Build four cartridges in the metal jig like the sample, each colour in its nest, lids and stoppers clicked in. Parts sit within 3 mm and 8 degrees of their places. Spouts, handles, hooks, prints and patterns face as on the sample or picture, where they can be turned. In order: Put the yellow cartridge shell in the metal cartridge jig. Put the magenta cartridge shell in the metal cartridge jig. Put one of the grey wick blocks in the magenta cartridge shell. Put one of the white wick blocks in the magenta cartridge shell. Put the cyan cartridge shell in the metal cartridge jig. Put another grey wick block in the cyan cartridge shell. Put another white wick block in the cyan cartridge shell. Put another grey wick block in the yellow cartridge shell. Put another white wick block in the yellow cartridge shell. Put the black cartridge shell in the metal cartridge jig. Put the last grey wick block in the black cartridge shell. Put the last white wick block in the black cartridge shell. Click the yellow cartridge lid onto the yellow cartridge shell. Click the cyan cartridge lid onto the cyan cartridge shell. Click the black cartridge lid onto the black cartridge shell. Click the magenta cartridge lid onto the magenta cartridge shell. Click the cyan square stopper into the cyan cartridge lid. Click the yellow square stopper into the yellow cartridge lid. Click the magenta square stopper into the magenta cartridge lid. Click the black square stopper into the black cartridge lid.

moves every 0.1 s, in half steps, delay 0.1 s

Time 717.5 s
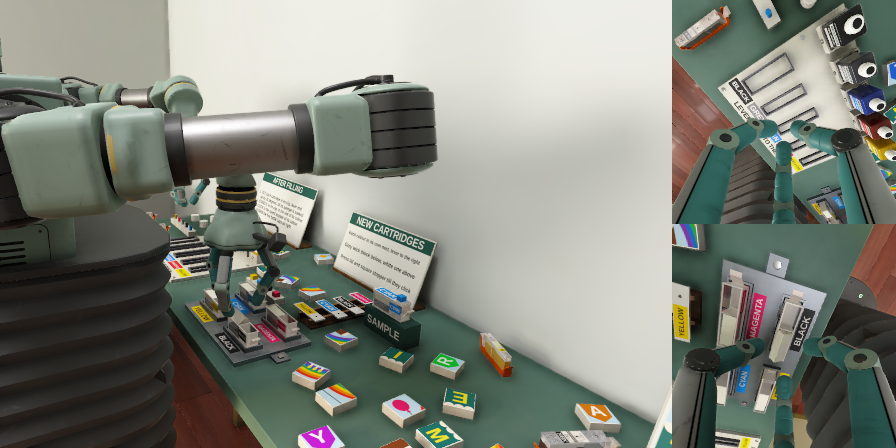C514 R465578428500600500405500467050t500467647i529516646m471516646e514507379 L415563535500600500584500555017t500516647i514492647m486491646e345511540

R496498495500526500500i501501500
R496500495500526500500
R498500497500528500500
R498498497500526500500
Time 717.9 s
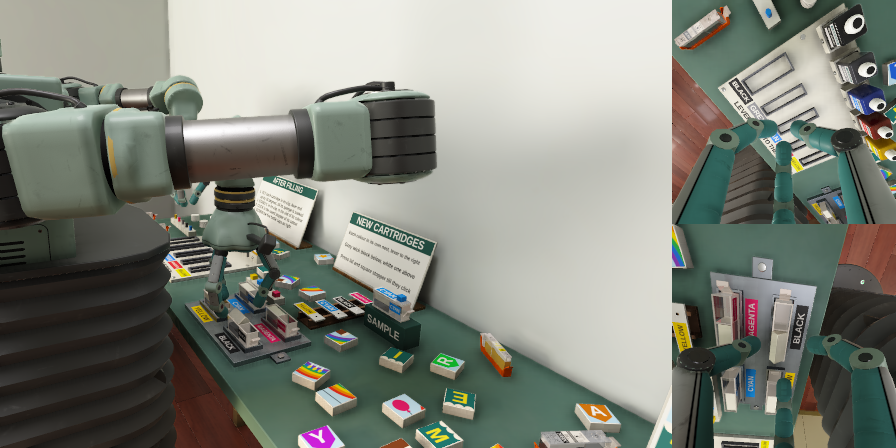C514 R465578428500600500401500484055t500464646i531518646m469518646e514508379 L415563535500600500584500555017t500516647i514492647m486491646e345511540

R498498497502526499500
R496498495502526499500e500502500
R496498495500528500500
R496498495500528500500
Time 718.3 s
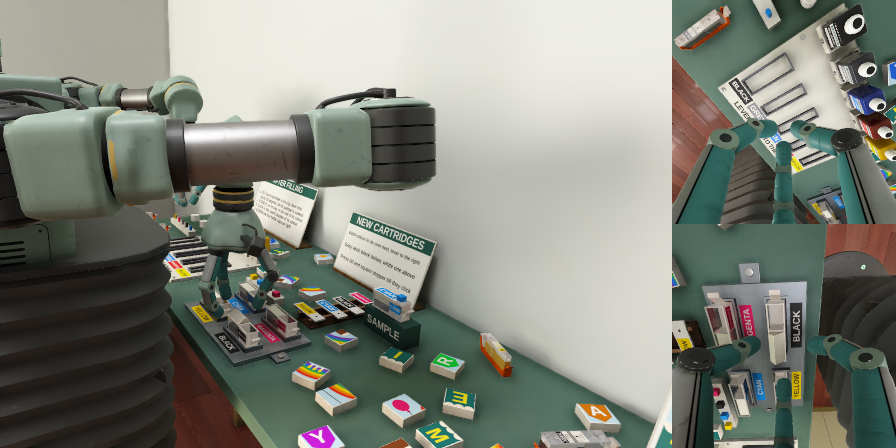C514 R464578428500600500400500500055t500464646i531518646m469518646e514510379 L415563535500600500584500555017t500516647i514492647m486491646e345511540

R498498497500528500500
R496498495501526502500
R496498495501526502500
R496498495500526500500
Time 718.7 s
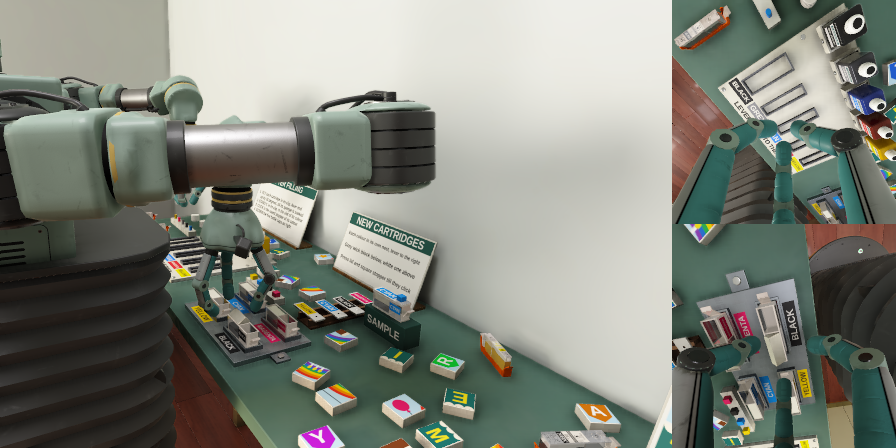C514 R464578427500600500402500518055t500464646i531518646m469518646e514511379 L415563535500600500584500555017t500516647i514492647m486491646e345511540

R498498497500526500500
R496498498500526500500
R498498497500526500500
R496498495500524500500
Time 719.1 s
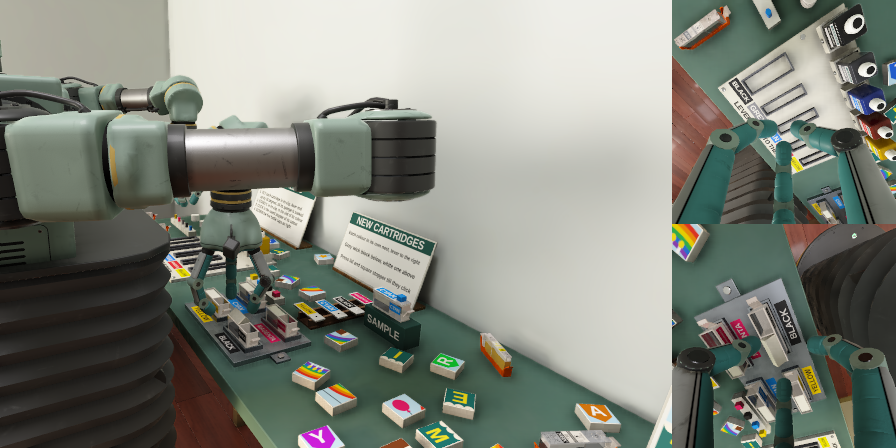C514 R463578427500600500406500534055t500464646i531518646m469518646e514513379 L415563535500600500584500555017t500516647i514492647m486491646e345511540

R496498495500520500500
R498498497
hold
hold
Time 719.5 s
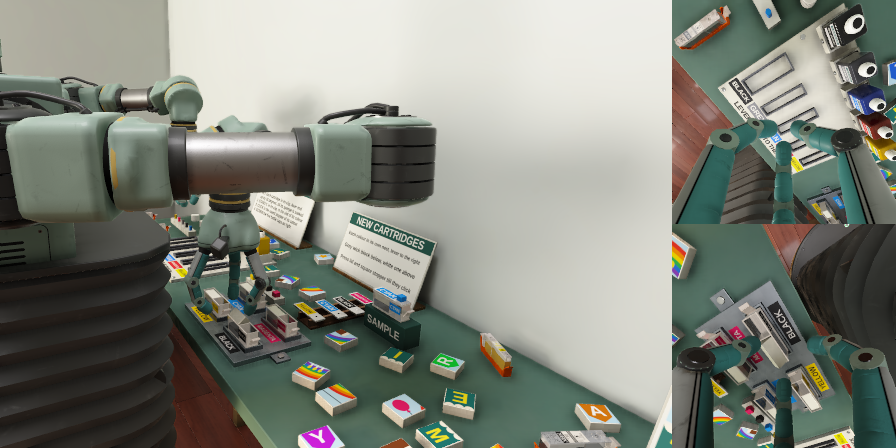C514 R463578427500600500411500546055t500464646i531518646m469518646e514514379 L415563535500600500584500555017t500516647i514492647m486491646e345511540

R500508497
R500520497
R500526497
R499522498
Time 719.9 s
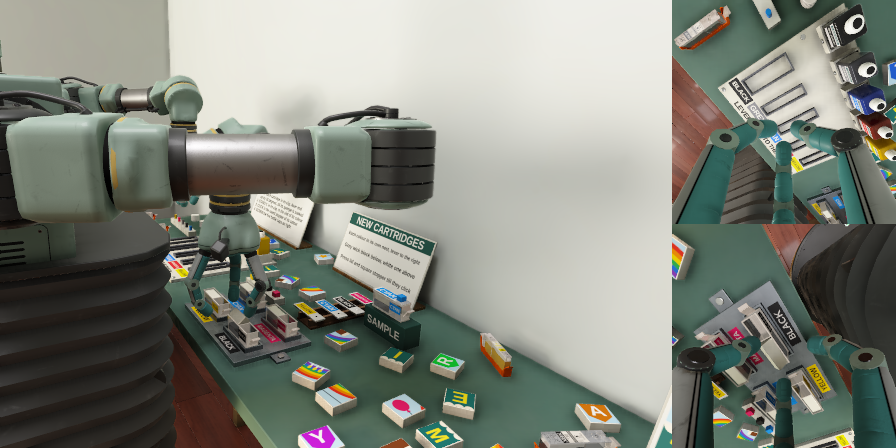C514 R463580427500600500411500546055t500464646i531518646m469518646e515515379 L415563535500600500584500555017t500516647i514492647m486491646e345511540

R499514498
hold
R499502496
Rt500504500i497498500m503498500
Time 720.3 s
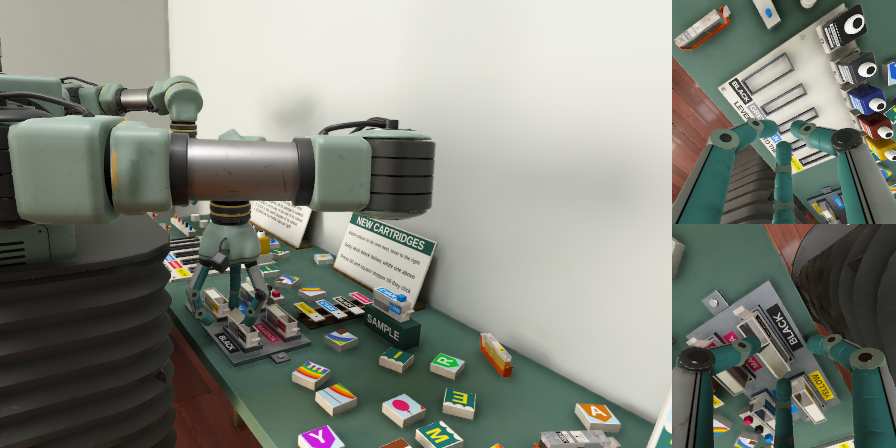C514 R463583427500600500411500546055t500464646i531518646m469518646e515518379 L415563535500600500584500555017t500516647i514492647m486491646e345511540

Ri496498500m504498500
Rt500504500i496498500
Ri497498500m503498500
R499498498t500504499i494496498m506496498
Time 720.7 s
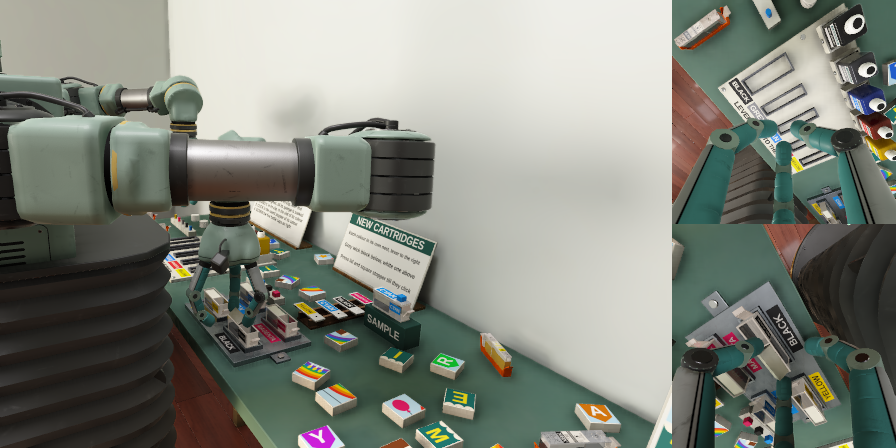C514 R463583427500600500411500546048t500468646i528516646m472516646e515518379 L415563535500600500584500555017t500516647i514492647m486491646e345511540

hold
Rt500505499i495497499m506496499
R499492498t500505499
R499486498i498499500
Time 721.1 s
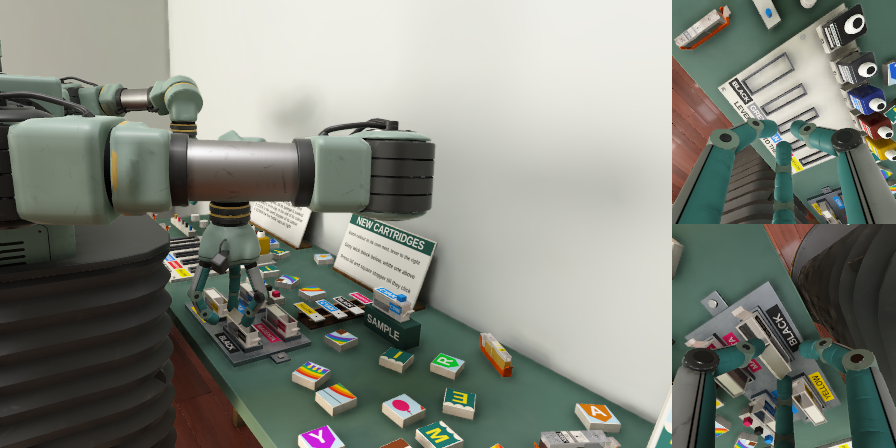C514 R463583427500600500411500546042t500469646i522513645m474516646e515518379 L415563535500600500584500555017t500516647i514492647m486491646e345511540

Rt500504499i499500500m504496499
Rt500503500i502501501m502496499
Rt500502500i503502501m501496499
Rt500501500m500496500
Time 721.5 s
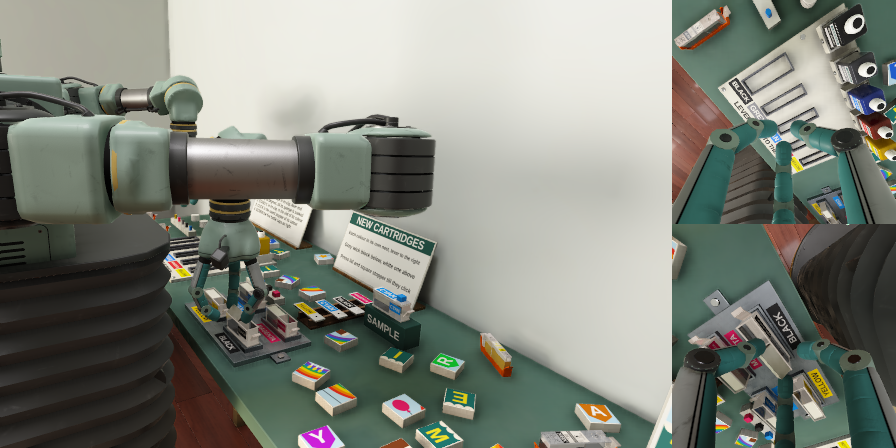C514 R463582427500600500411500546040t500469646i521512645m475516647e515517379 L415563535500600500584500555017t500516647i514492647m486491646e345511540

Ri503502500m500497499
hold
Rt500501499i502501500m501498499
Rm501499500
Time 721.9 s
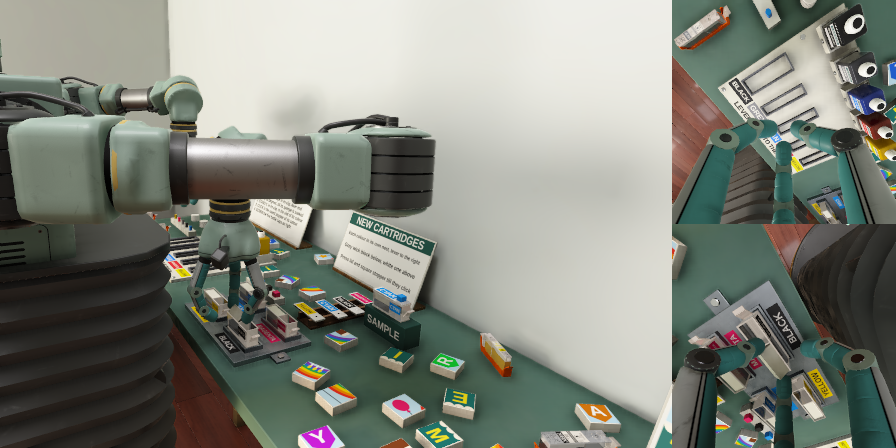C514 R463582427500600500411500546044t500469647i524514646m473516646e515517379 L415563535500600500584500555017t500516647i514492647m486491646e345511540

Rt500502499m502498499
R502494499496500505500t500505499i497498499m505496498
R504490502494500512500i495497499m506495498
R505488504488500521500t500505499
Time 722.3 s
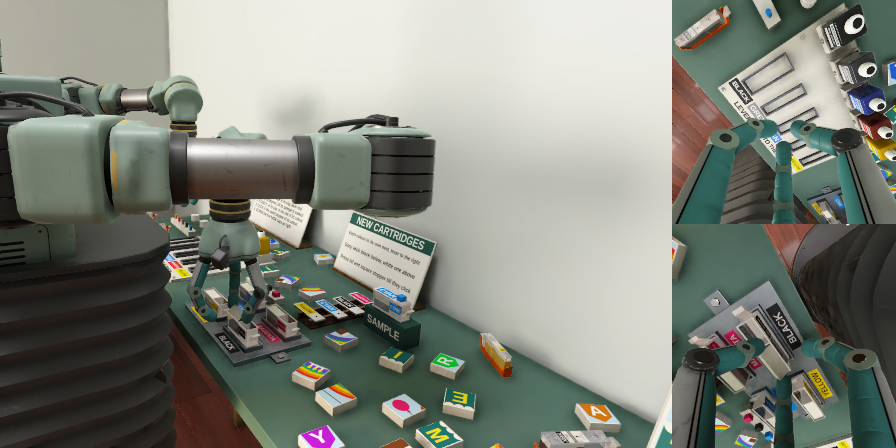C514 R463582427498600499411499546043t500469646i524514645m474516646e515517379 L415563535500600500584500555017t500516647i514492647m486491646e345511540

R507490502483502528500
R507492502478502531500t500504499i500500501m503496499
R507494502478500534500t500503499i502501500m502496499
R505494504478500534500t500502500i503502501m501497500
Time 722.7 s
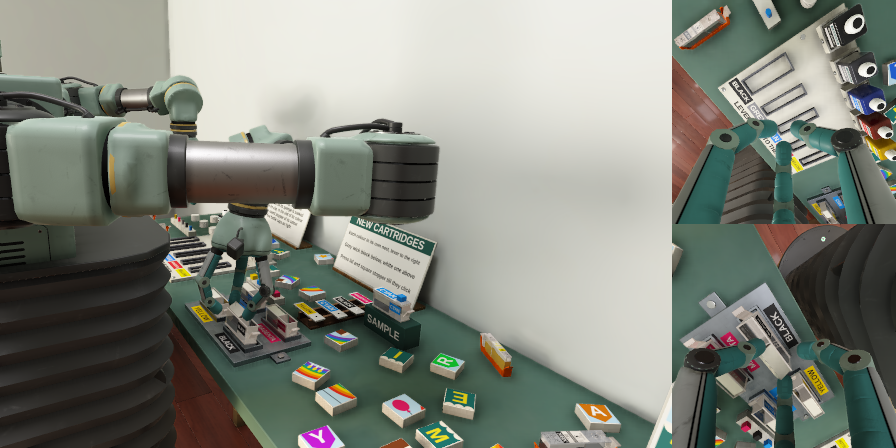C514 R464580427484598490412490547040t500469646i521512645m474516646e515518377 L415563535500600500584500555017t500516647i514492647m486491646e345511540

R507494502478500534500t500501500i503502501m500497500
R507496502478500534500
R507498502480500533500i502501501m501498500
R507500502481500532500
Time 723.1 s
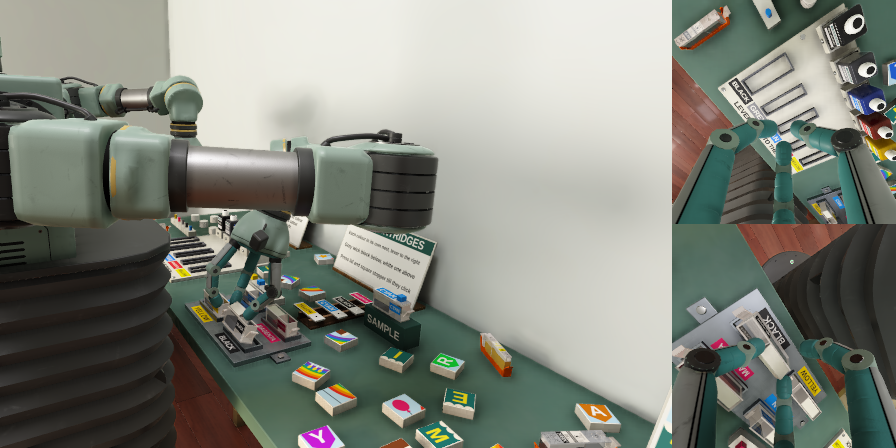C514 R465579428463590476416478549044t500469647i524514646m473516647e515521378 L415563535500600500584500555017t500516647i514492647m486491646e345511540

R507500502483500528500
R506500501485500524500t500501500
R503500500488500517500i501501500
hold
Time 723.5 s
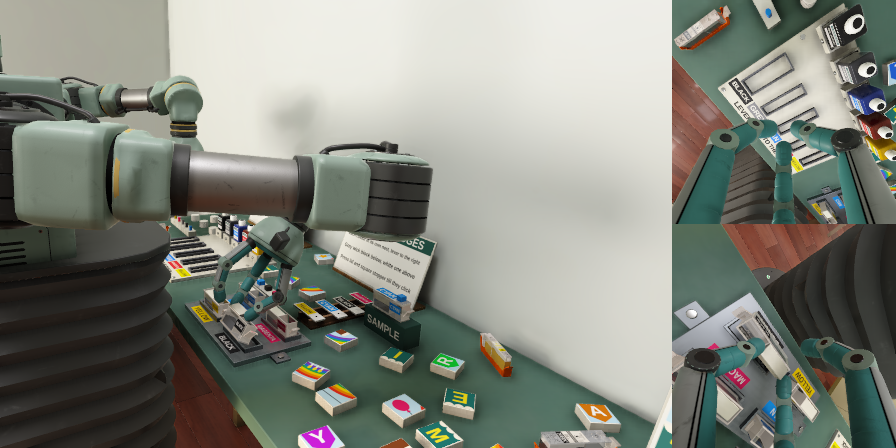C514 R465579429448578467420469552045t500469647i525514647m472516647e514524380 L415563535500600500584500555017t500516647i514492647m486491646e345511540

Rm501499499
hold
hold
hold
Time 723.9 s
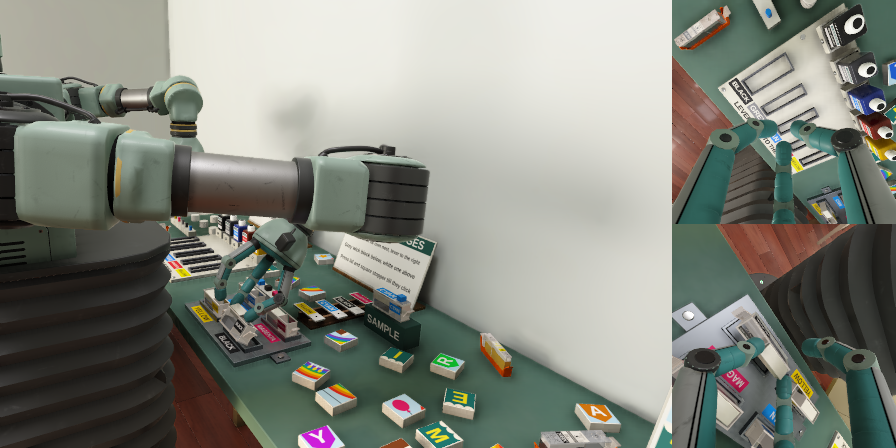C514 R465579429445575464422468553046t500468647i526515647m473516647e514525382 L415563535500600500584500555017t500516647i514492647m486491646e345511540

R499494496502498496500
R496492495506496491500m501499500
R495492494510496483500
R492494493512498479500
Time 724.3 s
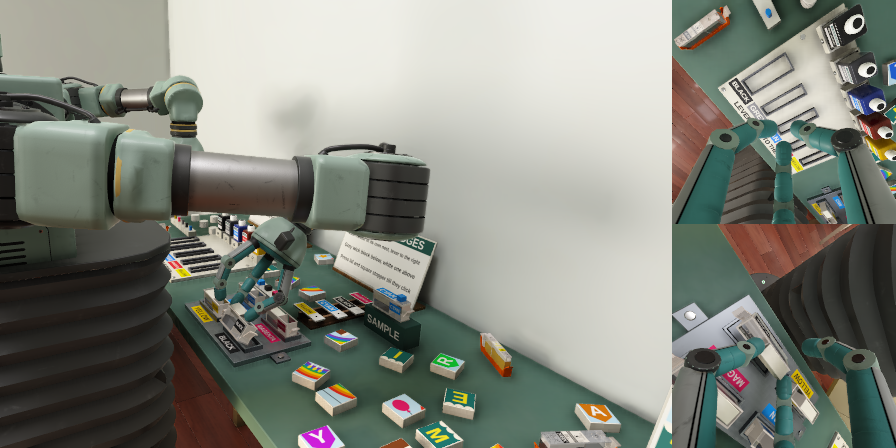C514 R466579429447577465420469552046t500468647i526515647m473516646e514524381 L415563535500600500584500555017t500516647i514492647m486491646e345511540

R492496493516500475500
R492496493518500474500
R492498493520500473500
R492498493518500471500
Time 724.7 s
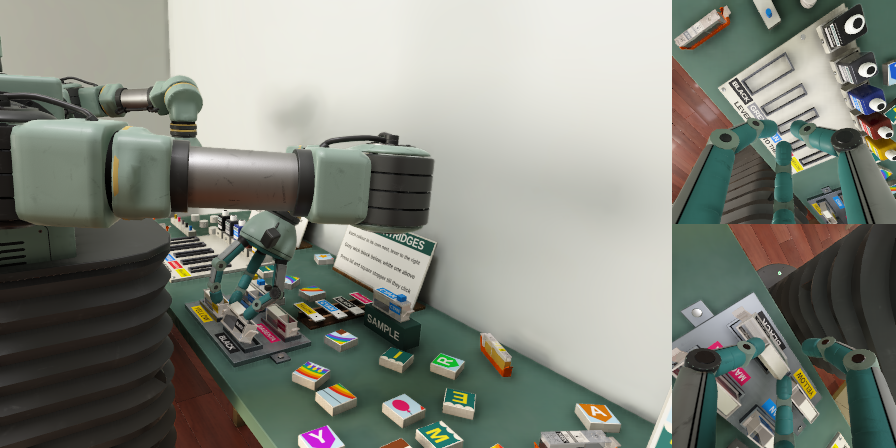C514 R465579428459587472416476549046t500469647i526515647m472516647e515521379 L415563535500600500584500555017t500516647i514492647m486491646e345511540

R492500493518500471500
R492500493520500473500
R492500493520500473500
R494502492518500474500
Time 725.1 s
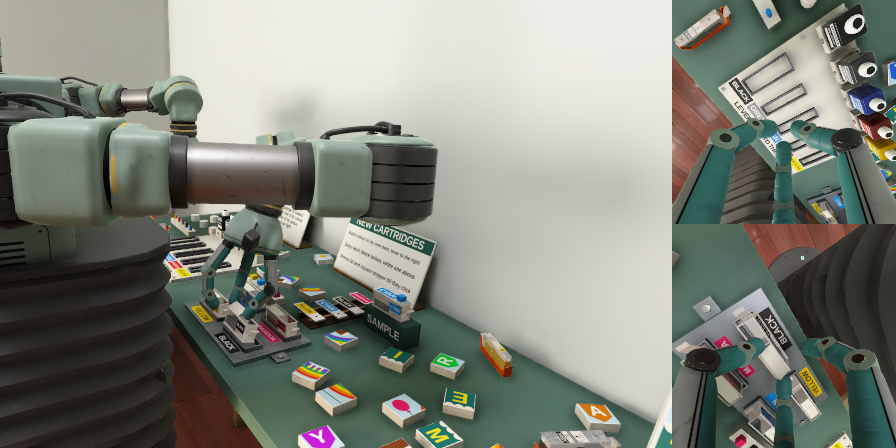C514 R464579428475595482412486546046t500469647i526515647m472516647e515518378 L415563535500600500584500555017t500516647i514492647m486491646e345511540

R494502492514500479500e500484503
R494502495511500484500
hold
hold
